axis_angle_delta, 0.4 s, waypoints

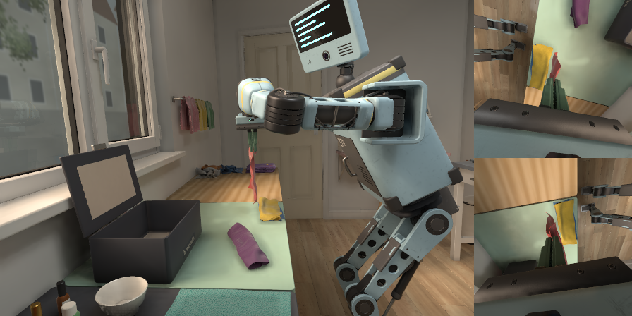R 483 -98 289, -1 8 -100, -100 -7 0, 2. L 466 104 278, -1 -8 -100, 100 6 -1, 2. Base. Camera 396 1146 389, 12 -98 -14, -99 -12 -5

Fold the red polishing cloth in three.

right position: -0.1 0.0 0.1; rotation: 0.18 0.93 0.31 0.1; gripper: 0.0
left position: -0.1 0.0 0.1; rotation: 0.69 0.71 0.13 0.1; gripper: 0.0
base: 0.0 0.0 0.0
